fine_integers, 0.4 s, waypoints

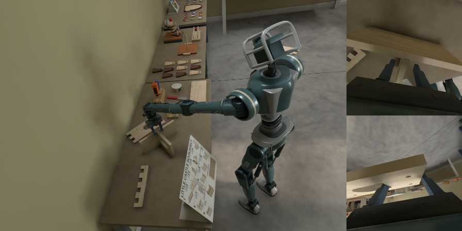R 510 -645 274, 14 -70 -70, 98 19 0, 84. L 528 522 151, -23 2 -97, -5 -100 -1, 50. Base. Camera -576 1011 1386, 63 -37 -68, -63 -76 -17
50960,-64480,27377,15581,18948,-6512,8439,52848,52244,15076,-31066,814,3592,4955,0,0,0

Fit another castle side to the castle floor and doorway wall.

50890,-64510,27579,15545,19001,-6661,7448,54040,51103,25601,-31400,1823,816,4955,-17,8,0
